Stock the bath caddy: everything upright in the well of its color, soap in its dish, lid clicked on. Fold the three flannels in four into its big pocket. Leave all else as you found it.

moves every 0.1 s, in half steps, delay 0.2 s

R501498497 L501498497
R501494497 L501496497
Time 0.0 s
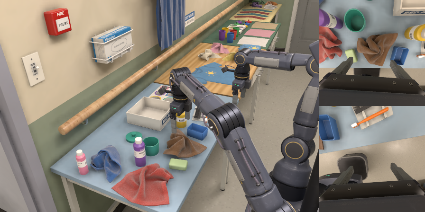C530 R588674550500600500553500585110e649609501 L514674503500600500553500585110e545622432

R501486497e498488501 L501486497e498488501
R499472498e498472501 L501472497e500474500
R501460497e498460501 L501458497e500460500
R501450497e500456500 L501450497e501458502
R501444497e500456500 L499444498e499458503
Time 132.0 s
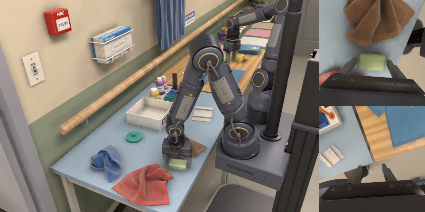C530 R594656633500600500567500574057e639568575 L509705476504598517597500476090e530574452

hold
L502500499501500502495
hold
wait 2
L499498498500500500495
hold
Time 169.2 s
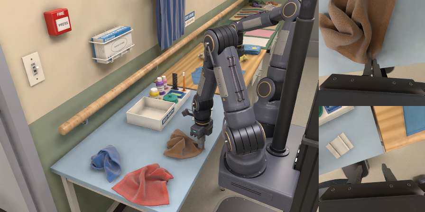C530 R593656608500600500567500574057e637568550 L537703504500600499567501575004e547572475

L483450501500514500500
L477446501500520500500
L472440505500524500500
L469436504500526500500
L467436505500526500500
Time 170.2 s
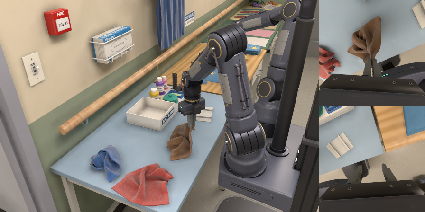C530 R593656608500600500567500574057e637568550 L524674506500600500588500547004e546566448

L479434502500534500500
L480434499498534501500
L482432499498534501500
L482432499500534500500
L484432498500536500500
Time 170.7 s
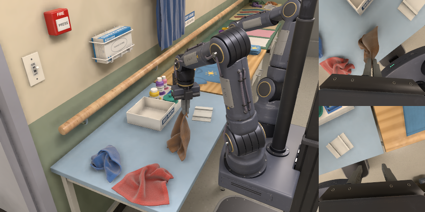C530 R593656608500600500567500574057e637568550 L518657507500600500598501520004e546566440

L484434498500536500500
L482432499500536500500
L482432499500534500500
L485434500500534500500
L487438499500534500500
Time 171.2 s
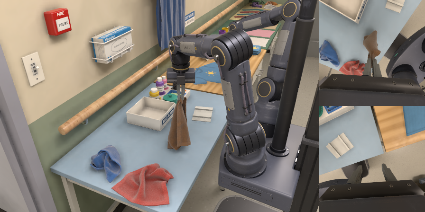C530 R593656608500600500567500574057e637568550 L513639507500600500599500489004e546566437

L488448496500528500500
L490458497500522500500
L493472499500514500500
L497484499500508500500
hold
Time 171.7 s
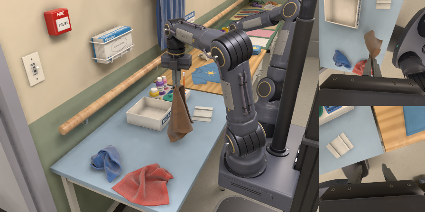C530 R593656608500600500567500574057e637568550 L510626507500600500594500465004e545567437

L501498497501502502500
hold
hold
hold
hold
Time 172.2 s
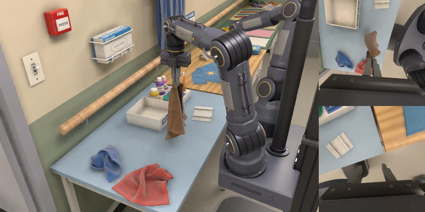C530 R593656608500600500567500574057e637568550 L510625507499600500593501463004e546567437

hold
hold
hold
hold
hold
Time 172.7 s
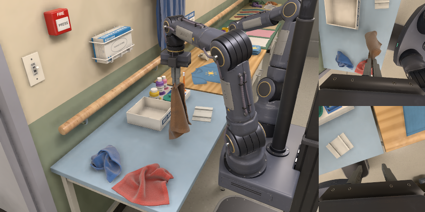C530 R593656608500600500567500574057e637568550 L510625507499600500593501463004e546567437

hold
hold
hold
hold
hold
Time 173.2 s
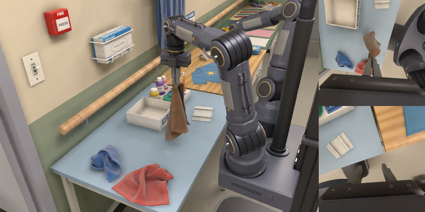C530 R593656608500600500567500574057e637568550 L510625507499600500593501463004e546567437

hold
hold
hold
hold
hold
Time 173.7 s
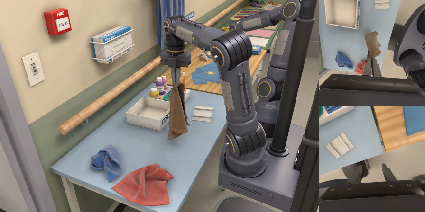C530 R593656608500600500567500574057e637568550 L510625507499600500593501463004e546567437

hold
hold
hold
hold
hold
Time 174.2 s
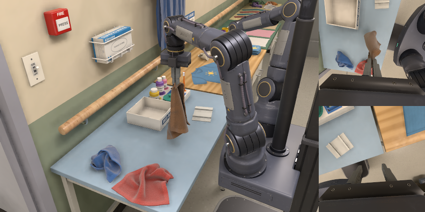C530 R593656608500600500567500574057e637568550 L510625507499600500593501463004e546567437

hold
hold
hold
hold
hold
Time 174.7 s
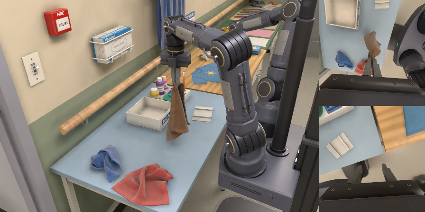C530 R593656608500600500567500574057e637568550 L510625507499600500593501463004e546567437

hold
hold
hold
hold
hold
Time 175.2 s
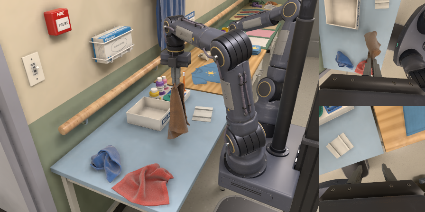C530 R593656608500600500567500574057e637568550 L510625507499600500593501463004e546567437

hold
hold
hold
hold
hold
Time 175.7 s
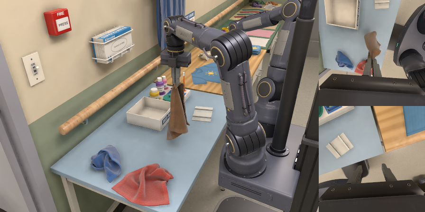C530 R593656608500600500567500574057e637568550 L510625507499600500593501463004e546567437

hold
hold
hold
hold
hold
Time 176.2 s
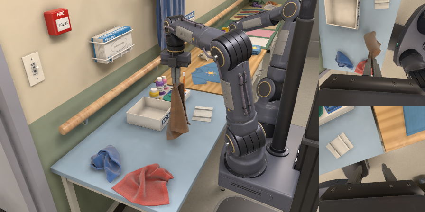C530 R593656608500600500567500574057e637568550 L510625507499600500593501463004e546567437

hold
hold
hold
hold
hold
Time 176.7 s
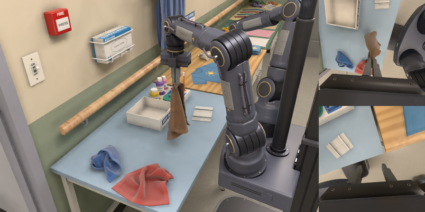C530 R593656608500600500567500574057e637568550 L510625507499600500593501463004e546567437

hold
hold
hold
hold
hold
